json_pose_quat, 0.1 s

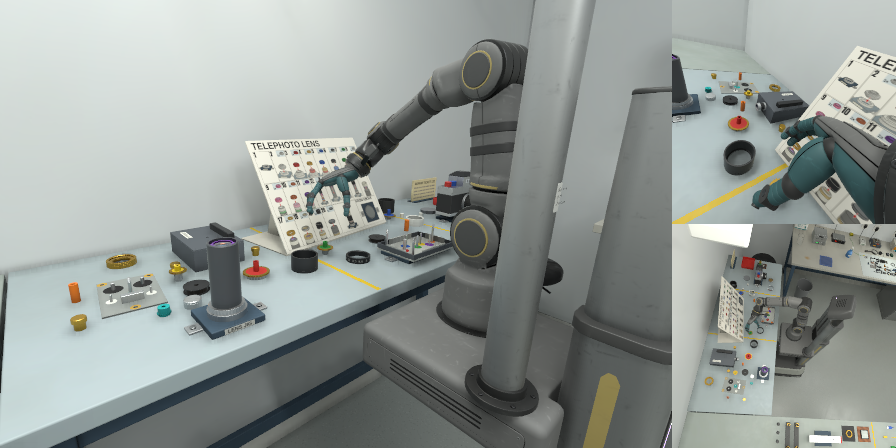R 407 79 117, -26 37 -89, 82 57 0, 74, tips 12 -4 104, 20 82 105, 5 82 105. Base. Camera -226 589 314, 74 -62 -27, -64 -77 2
{"arm": {"position": [0.407, 0.079, 0.117], "rotation": [0.207, -0.452, -0.861, -0.109], "gripper": 0.074, "thumb": [0.012, -0.004, 0.104], "index": [0.020, 0.082, 0.105], "middle": [0.005, 0.082, 0.105]}, "base": [0.000, 0.000, 0.000]}

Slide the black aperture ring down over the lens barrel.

{"arm": {"position": [0.380, 0.049, 0.085], "rotation": [0.278, -0.390, -0.868, -0.127], "index": [0.020, 0.083, 0.105]}}
